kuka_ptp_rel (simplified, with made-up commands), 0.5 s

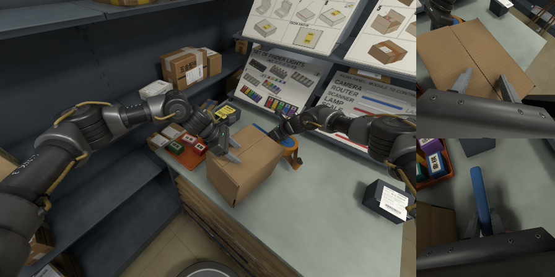R joints 79 34 -110 57 -29 12 82, 726 -303 74, 43 36 -83, 65 -76 0, 22. L joints 78 12 -85 88 -50 6 67, 512 -108 209, -8 -71 -70, -99 11 0, 60. Torso joints 821. Base. Head 0 47. Camera 130 1 697, 68 0 -73, 0 -100 0

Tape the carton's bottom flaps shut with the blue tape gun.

R: PTP_REL {A1 -11.05, A2 14.56, A3 15.18, A4 15.51, A5 22.44, A6 -10.44, A7 9.30}
R: GRIP(0.3)
L: PTP_REL {A1 -0.04, A2 0.10, A3 0.01, A4 0.01, A5 0.03, A6 0.07, A7 -0.08}
L: GRIP(60.0)
